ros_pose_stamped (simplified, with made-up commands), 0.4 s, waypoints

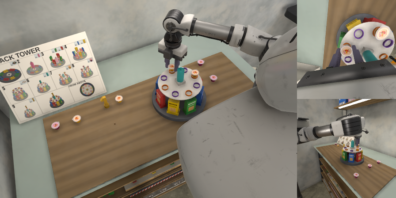R 720 -67 158, 0 0 -100, -87 -50 0, 34. Base. Camera 82 297 862, 58 -22 -78, -42 -91 -6
pose: {position: {x: 0.7196, y: -0.0673, z: 0.1581}, orientation: {x: -0.866, y: 0.501, z: 0.000, w: 0.001}}
gripper: {position: 0.0342}
base: {forward: 0.0000, left: 0.0000, turn_left: 0.000}

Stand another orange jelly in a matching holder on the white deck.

pose: {position: {x: 0.7189, y: -0.0679, z: 0.1522}, orientation: {x: -0.866, y: 0.501, z: 0.000, w: 0.001}}
gripper: {position: 0.0482}
